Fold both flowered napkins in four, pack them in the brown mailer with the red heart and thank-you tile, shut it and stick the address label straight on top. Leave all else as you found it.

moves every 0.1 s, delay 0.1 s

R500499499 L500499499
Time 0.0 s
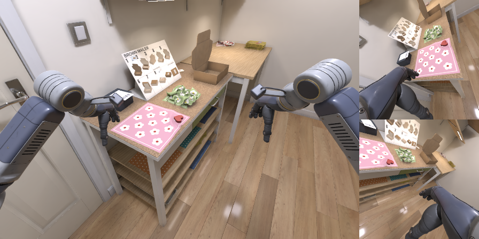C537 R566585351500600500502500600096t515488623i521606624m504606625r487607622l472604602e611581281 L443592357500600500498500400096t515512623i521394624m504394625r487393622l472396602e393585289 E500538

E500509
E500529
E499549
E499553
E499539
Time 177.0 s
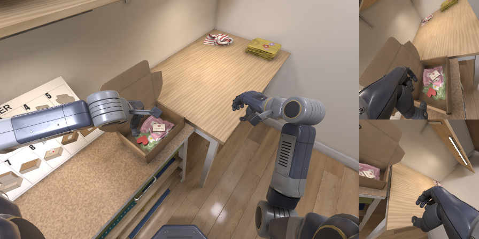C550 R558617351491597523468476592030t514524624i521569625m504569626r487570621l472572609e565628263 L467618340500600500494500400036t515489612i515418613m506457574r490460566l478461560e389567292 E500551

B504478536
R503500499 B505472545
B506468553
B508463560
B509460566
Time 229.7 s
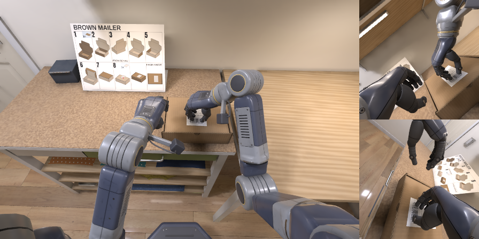C550 R518618347505599511408500539020t514529624i521564625m504564625r487565622l473567609e554621282 L488603338511586549479550416030t515476624i521431625m504431625r487431622l472429609e455632249 E500551

L453493512494510502500
R500501504 L465495508496508501500
R501501514 L484497503
R501501520i500502501 L497499500
R502501522
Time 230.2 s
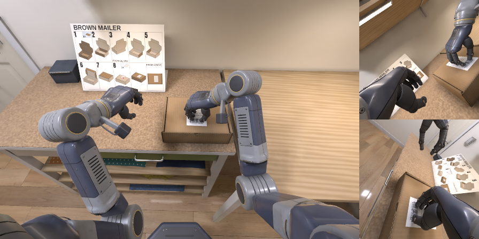C550 R518620349504599511408500539019t514529624i521562625m504564625r487565622l473567609e554621283 L465600344516590539465543417030t515476624i521431625m504431625r487431622l472429609e462628265 E500551

R501501523i500503501
R501501522i500504501
R501498517
R501492510i500505501
R507480503501504501500t501495500i499509501m500505500r500505500l500505500
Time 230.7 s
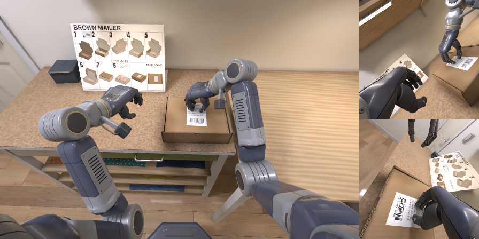C550 R519619360504599511408500539020t514529624i521564625m504564625r487565622l473567609e554615290 L465600344516591539465542416030t515476624i521431625m504431625r487431622l472429609e462628265 E500551

R519466497500510503500i500505500 L500499498500501500500
R533463492500514504500i500502499
R542472487500516505500t500499500
R547482483500516505500i500499500
R549488481500515505500
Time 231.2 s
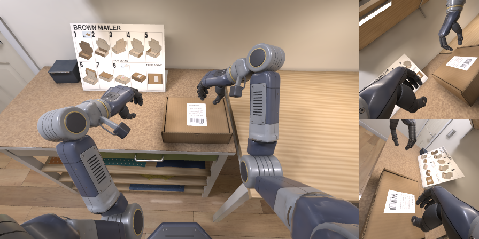C550 R532605358501599511417494556030t515524624i521570625m504569625r487569622l473572609e558613292 L465600343516591539464542417030t515476624i521431625m504431625r487431622l472429609e462628265 E500551

R549490481499515504500
R549491481499515504500
R549491481499515505500e524503490
R549492480499516505500e534502486
R537494484500512503500e529501487
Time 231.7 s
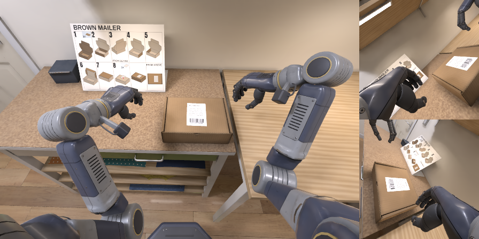C550 R559599347494599511438488577030t515524624i521570626m504569625r487569622l473572609e567616287 L465600344516591539464542417030t515476624i521431625m504431625r487431622l472429609e462628265 E500551

R517497492500505501500
hold
hold
R498499500
hold
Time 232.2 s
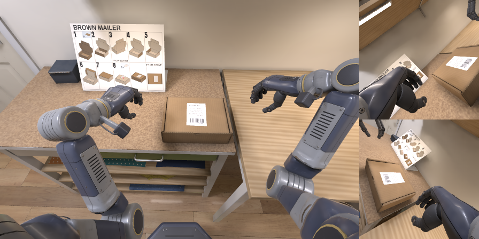C550 R568597343492599512447486584030t515524624i521570626m504569625r487569622l473572609e574616283 L465600344516591539464542417030t515476624i521431625m504431625r487431622l472429609e462628265 E500551

hold
L500499498
L500499498
hold
hold
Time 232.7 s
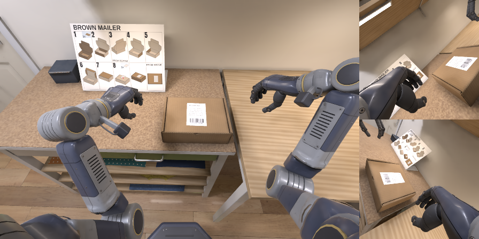C550 R568597343493599512447486584030t515524624i521570626m504569625r487569622l473572609e574616283 L465600343516591539464542417030t515476624i521431625m504431625r487431622l472429609e462628265 E500551

hold
hold
hold
hold
hold
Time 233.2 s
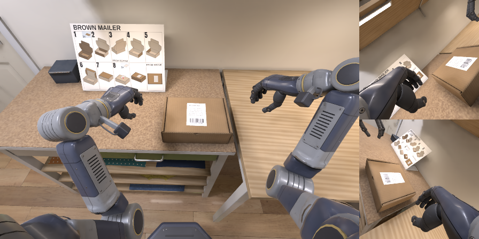C550 R568597343493599512447486584030t515524624i521570626m504569625r487569622l473572609e574616283 L465600343516591539464542417030t515476624i521431625m504431625r487431622l472429609e462628265 E500551

hold
hold
hold
hold
hold
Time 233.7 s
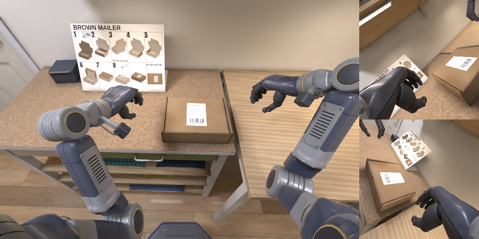C550 R568597343493599512447486584030t515524624i521570626m504569625r487569622l473572609e574616283 L465600343516591539464542417030t515476624i521431625m504431625r487431622l472429609e462628265 E500551

done
